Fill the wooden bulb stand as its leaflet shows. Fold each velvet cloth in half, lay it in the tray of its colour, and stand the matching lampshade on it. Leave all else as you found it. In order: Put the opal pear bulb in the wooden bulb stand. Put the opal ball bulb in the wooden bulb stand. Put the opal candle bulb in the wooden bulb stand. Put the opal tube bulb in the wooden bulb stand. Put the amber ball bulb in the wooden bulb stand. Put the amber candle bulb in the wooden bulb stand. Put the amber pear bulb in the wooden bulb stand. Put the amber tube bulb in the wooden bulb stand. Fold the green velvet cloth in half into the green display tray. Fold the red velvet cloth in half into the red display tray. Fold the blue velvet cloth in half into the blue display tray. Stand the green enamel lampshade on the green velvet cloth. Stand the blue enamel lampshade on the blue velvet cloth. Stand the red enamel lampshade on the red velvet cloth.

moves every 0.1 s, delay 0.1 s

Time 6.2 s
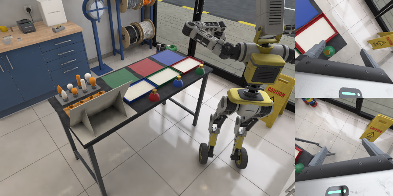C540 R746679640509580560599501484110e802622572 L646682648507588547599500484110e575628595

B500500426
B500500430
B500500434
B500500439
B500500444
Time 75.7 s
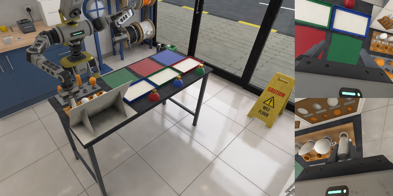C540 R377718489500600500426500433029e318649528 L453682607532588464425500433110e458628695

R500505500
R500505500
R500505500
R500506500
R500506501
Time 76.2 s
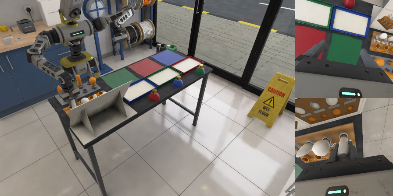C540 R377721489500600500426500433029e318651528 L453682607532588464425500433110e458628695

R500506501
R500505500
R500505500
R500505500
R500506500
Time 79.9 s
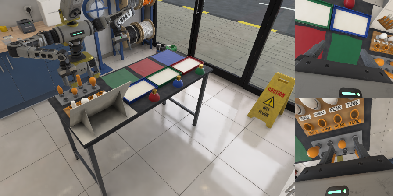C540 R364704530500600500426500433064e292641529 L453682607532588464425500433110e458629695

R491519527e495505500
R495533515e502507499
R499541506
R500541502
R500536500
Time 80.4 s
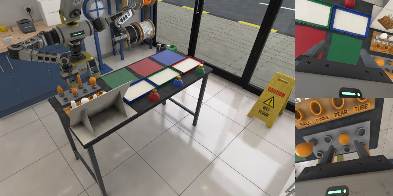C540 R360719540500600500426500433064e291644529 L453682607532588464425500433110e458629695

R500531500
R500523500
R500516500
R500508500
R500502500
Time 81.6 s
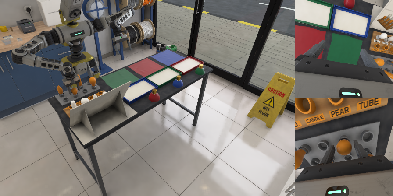C540 R360733540500600500426500433060e294651528 L453682607532588464425500433110e458629695

R500500500500500500496
hold
R500500500500500500496
hold
R500500500500500500496
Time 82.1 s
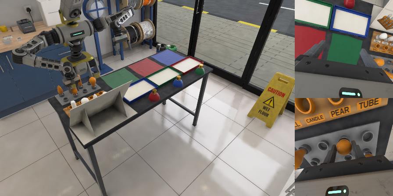C540 R360733540500600500426500433048e294651528 L453682607532588464425500433110e458629695

hold
R500500500500500500496
hold
R500500500500500500496
R500500500500500500505
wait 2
R500490500
R500478500
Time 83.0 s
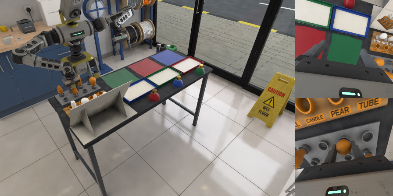C540 R360732540500600500426500433044e294651528 L453682607532588464425500433110e458629695

R500467500
R503462500
R516468501500500500500e512483499
R529478502
R538489502
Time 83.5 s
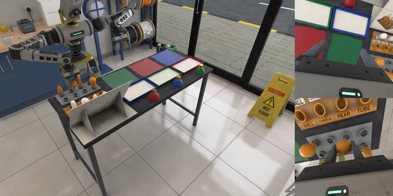C540 R365715541500600500426500433044e294644529 L453682607532588464425500433110e458629695

R542497502
R543500502
R544500503
R544500503499500499500
R543501503
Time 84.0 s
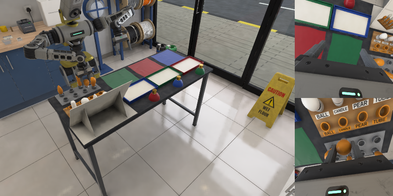C540 R388713542500600500426500433044e317643528 L453682607532588464425500433110e458628695

R542503502
R540507502
R528516501
R514523500
R504523499
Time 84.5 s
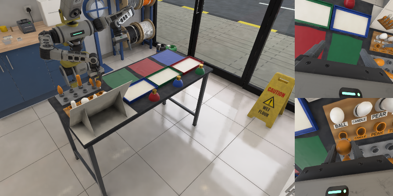C540 R408719544500600500426500433044e337647534 L453682607532588464425500433110e458628695

R500517500
R500509500
hold
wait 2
R499501500
R499503500
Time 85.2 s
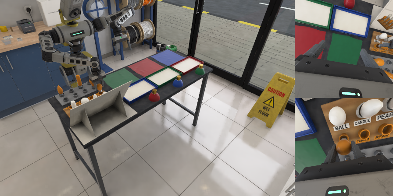C540 R408725543500600500426500433044e339651535 L453682607532588464425500433110e458629695

R499504500e502498501
R500505500
R500505500501500500500
R500506500
R500506500
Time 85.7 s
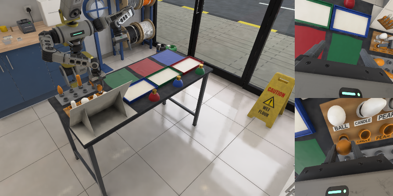C540 R408727543500600500426500433044e340651535 L453682607532588464425500433110e458629695

R500505500
R500505500
R500506500
R500506500
R500505500
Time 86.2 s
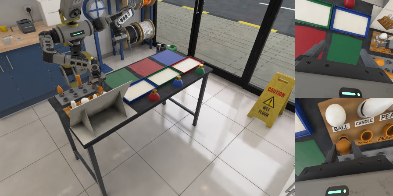C540 R408730543500600500426500433044e340653535 L453682607532588464425500433110e458629695

R500505500
R500505500
R500504500
R500502500
hold
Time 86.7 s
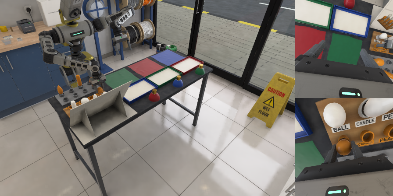C540 R408733543500600500426500433044e340654535 L453682607532588464425500433110e458629695

hold
R500500500
hold
hold
hold
R500500500500500500515
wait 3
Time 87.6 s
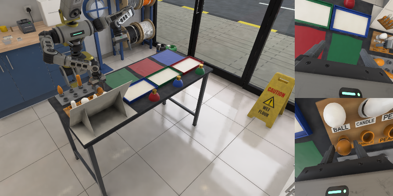C540 R408733543500600500426500433059e340654535 L453682607532588464425500433110e458629695

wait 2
R500491500
R500481500
R500470500
R498462500
R494460500499500501500
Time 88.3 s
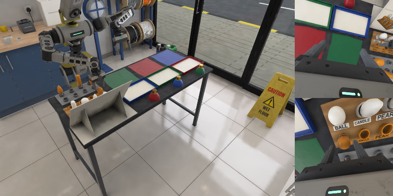C540 R408723543500600500426500433059e339650534 L453682607532588464425500433110e458629695

R486465500
R474479499
R463492499
R458499498
R457500499501500500497
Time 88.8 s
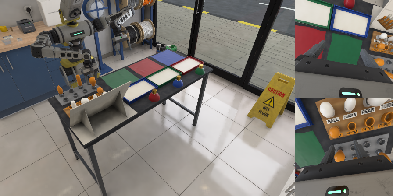C540 R395710543500600499426499433059e327642531 L453682607532588464425500433110e458629695

R458500499e459496495
R458500499
R458501499
R458501499
R457500499
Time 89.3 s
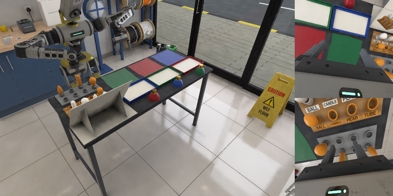C540 R371710542500600500426500433056e304641528 L453682607532588464425500433110e458629695

R457500499
R458500499
R458500499
R458500499
R459502499
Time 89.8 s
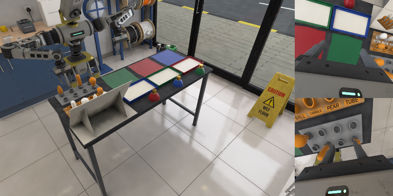C540 R347710541500600500426500433056e278645533 L453682607532588464425500433110e458629695

R464511499
R472522499
R485532499
R495539500
R500537500e509503493
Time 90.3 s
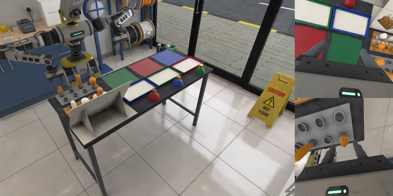C540 R333721541500600500426500433056e262651542 L453682607532588464425500433110e458629695

R500530500e509502493
R500522500e507501495
R500516500
R500508500
hold
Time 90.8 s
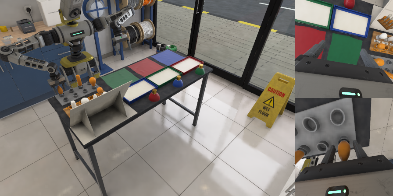C540 R332735541500600500426500433056e266652539 L453682607532588464425500433110e458628695

hold
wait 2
R500500500500500500496
hold
R500500500500500500496
hold
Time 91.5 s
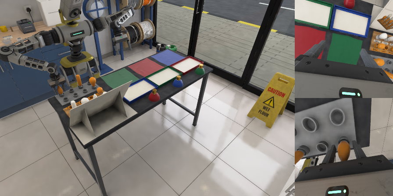C540 R332735541500600500426500433052e266653539 L453682607532588464425500433110e458629695

R500500500500500500496
hold
R500500500500500500496
hold
R500500500500500500496
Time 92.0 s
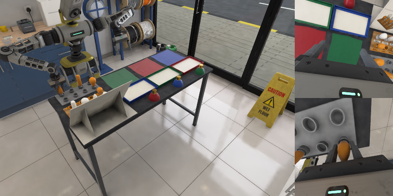C540 R332735541500600500426500433040e266653539 L453682607532588464425500433110e458629695

hold
R500500500500500500496
hold
R500500500500500500496
hold
R500500500500500500496
hold
R500500500500500500505
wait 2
R500491500
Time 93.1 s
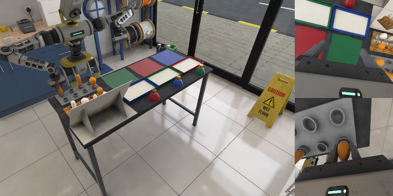C540 R332735541500600500426500433034e266653539 L453682607532588464425500433110e458629695

R500479500
R500469500
R502464500
R512468498
R524476495
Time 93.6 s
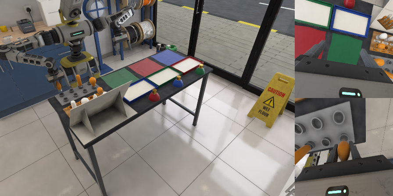C540 R333722541500600500426500433034e262651542 L453682607532588464425500433110e458629695

R534487493
R539496493e540488479
R540500493
R540499492
R540500493
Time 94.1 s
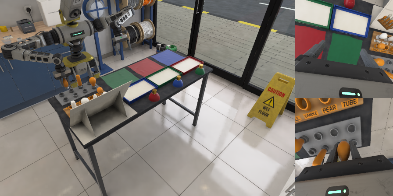C540 R351716537499600500426500433034e281645532 L453682607532588464425500433110e458629695

R540500493
R540500492
R540500492
R540500493
R540501493e540497501
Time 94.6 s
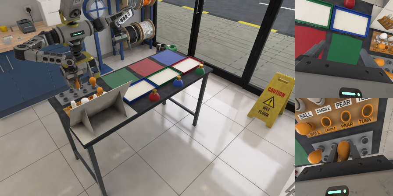C540 R373716533499600500426500433034e304644528 L453682607532588464425500433110e458629695

R539504492e539499503
R536508493e536506504
R523517496
R510523498
R503521499
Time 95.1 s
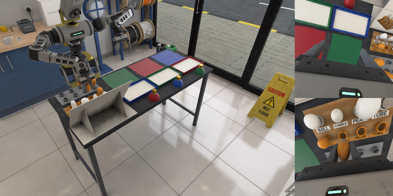C540 R393720530499600500426500433034e323646529 L453682607532588464425500433110e458629695

R501515500
R499508500
R499503500
hold
hold
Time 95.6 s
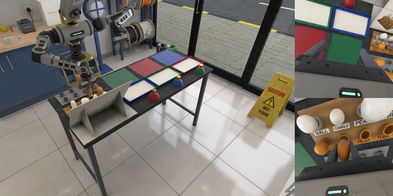C540 R393727530500600500426500433034e325650529 L453682607532588464425500433110e458629695

hold
R500502499
R500504499
R500505500
R500505500
R500506500
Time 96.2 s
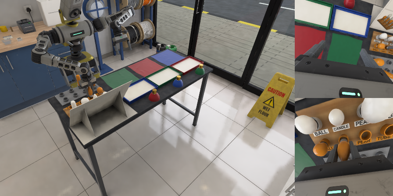C540 R394729530500600500426500433034e325651529 L453682607532588464425500433110e458629695

R500506500
R500506500
R500505500
R500505500
R500505500
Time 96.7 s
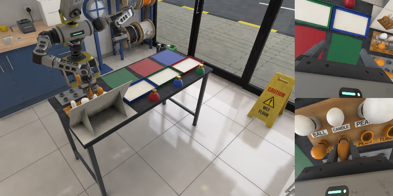C540 R393732530500600500426500433034e326653530 L453682607532588464425500433110e458629695

R500506500
R500506500
R500505500
R500504500
R500503500
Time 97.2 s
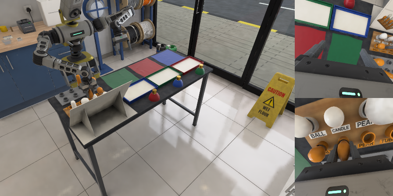C540 R393735530500600500426500433034e326654530 L453682607532588464425500433110e458629695

R500500500
hold
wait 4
R500500500500500500515
hold
hold
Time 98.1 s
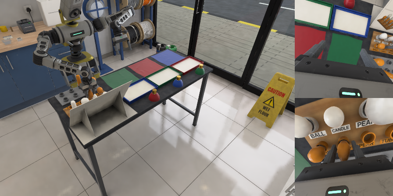C540 R393735530500600500426500433049e326654530 L453682607532588464425500433110e458629695

hold
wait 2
R500490500
R500479500
R500468500
R500462501
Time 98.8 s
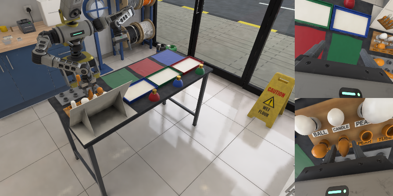C540 R393729530500600500426500433049e325652529 L453682607532588464425500433110e458629695

R500459502
R499461504500500500505
R498471517
R497483530500500500506
R497492538
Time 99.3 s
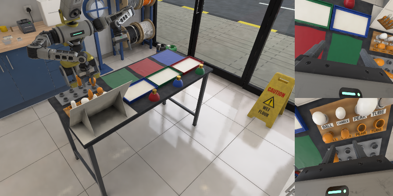C540 R393710535500600500426500433060e322643529 L453682607532588464425500433110e458629695

R497497541500500500506e504492502
R496500542e508492503
R496501542501500501506
R497504540
R497509537500500500500
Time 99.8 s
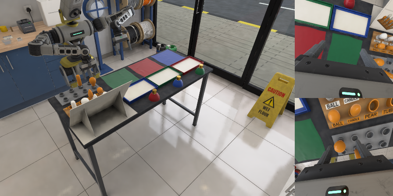C540 R391708558500600500426500433072e325639530 L453682607532588464425500433110e458629695

R498522525
R499534512
R499536504
R500530501
R500522500
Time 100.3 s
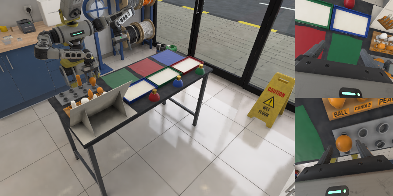C540 R390723567500600499426499433072e331645532 L453682607532588464425500433110e458629695

R500516499
R500509499
hold
hold
hold
R500499500500500500496
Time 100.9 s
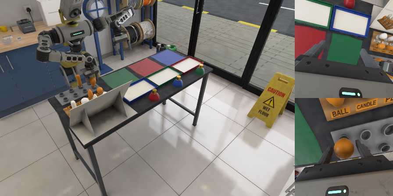C540 R390729567500600499426500433072e332649532 L453682607532588464425500433110e458629695

hold
R500500500500500500496
hold
R500500500500500500496
hold
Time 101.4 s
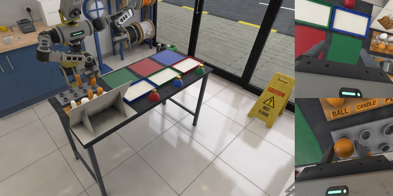C540 R390729567500600499426500433059e332649532 L453682607532588464425500433110e458629695

R500500500500500500496
hold
R500500500500500500496
hold
R500500500500500500496
hold
R500500500500500500496
hold
R500500500500500500505
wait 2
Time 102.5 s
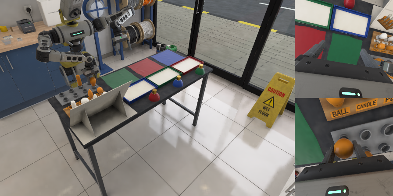C540 R390729567500600499426500433054e332649532 L453682607532588464425500433110e458629695

R500490500
R500479500e497486500
R500469500e495479500
R500462500
R500459500
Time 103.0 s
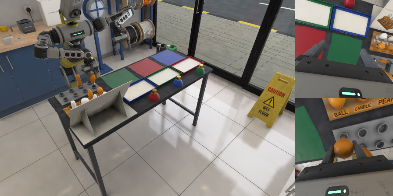C540 R390718567500600499426500433054e331644532 L453682607532588464425500433110e458629695

R499460499
R497465490501500500500
R495473478
R493486468
R492496462
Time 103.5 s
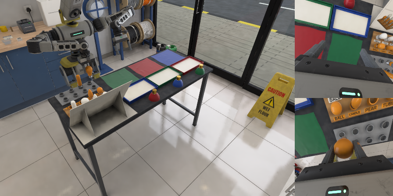C540 R388700561501600500426501433054e324635531 L453682607532588464425500433110e458629695

R491500460
R491500459
R491500459e484501498
R491501460
R491500460
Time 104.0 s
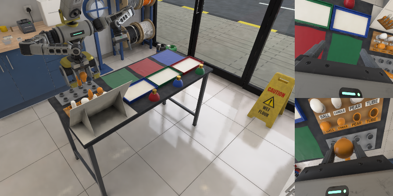C540 R383699538500600501426501433054e313637529 L453682607532588464425500433110e458629695

R491501460
R491506462
R492514466
R495525478
R498535491
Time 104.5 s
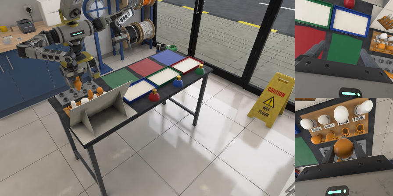C540 R379704518500600501426501433054e308641528 L453682607532588464425500433110e458629695

R500535497
R501530500
R500523501e503505500
R500516500e502503500
R501507500
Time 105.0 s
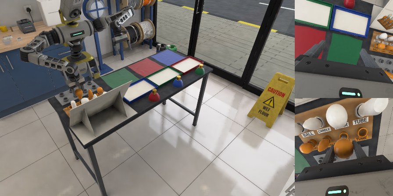C540 R379720517500600500426500433054e309647527 L453682607532588464425500433110e458629695

hold
hold
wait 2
R499501500
R499503500
R500505500
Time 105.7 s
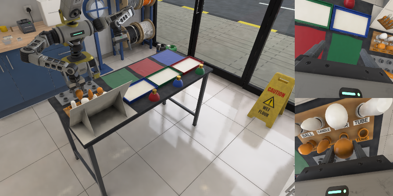C540 R379722517500600500426500433054e310648527 L453682607532588464425500433110e458629695

R500506500
R500506500
R500505500
R500505500
R500506500500500501500
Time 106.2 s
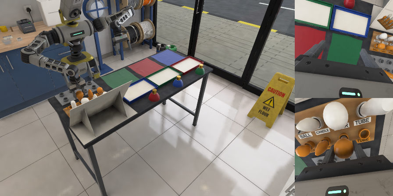C540 R379725517500600500426500433054e310650527 L453682607532588464425500433110e458629695

R500506500
R500506500
R500505500
R500505500
R500505500
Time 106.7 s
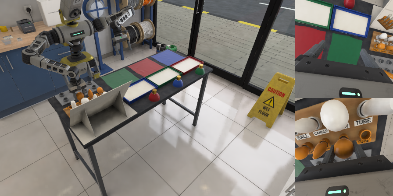C540 R379728517499600500426500433054e311651527 L453682607532588464425500433110e458629695

R500504500
hold
hold
R500500500
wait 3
R500500500500500500515
hold
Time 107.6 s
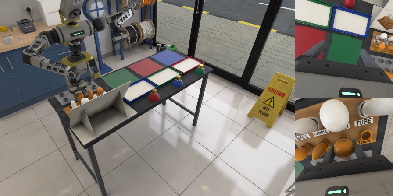C540 R379729517500600500426500433054e311652527 L453682607532588464425500433110e458629695

hold
hold
hold
hold
hold
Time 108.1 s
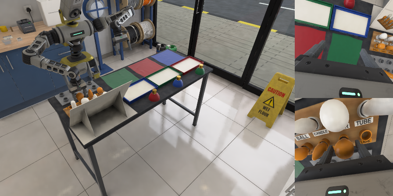C540 R379729517499600500426500433069e311652527 L453682607532588464425500433110e458629695

R500491500
R500480500
R500468500
R499460501
R498459506
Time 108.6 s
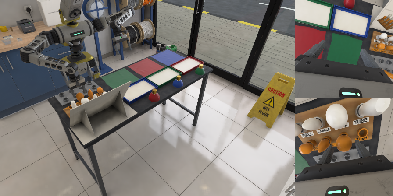C540 R379718516500600500426500433069e310648527 L453682607532588464425500433110e458629695

R496463513500500499496
R492477525
R489492537500500500497e487491502
R487499541
R487500542500500501496
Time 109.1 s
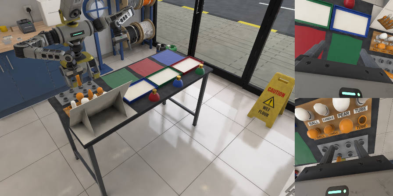C540 R374705530501600499426500433062e303641528 L453682607532588464425500433110e458629695

R487500542
R487500542501500500497
R487500541
R487501541500500500496
R487503542e506495500
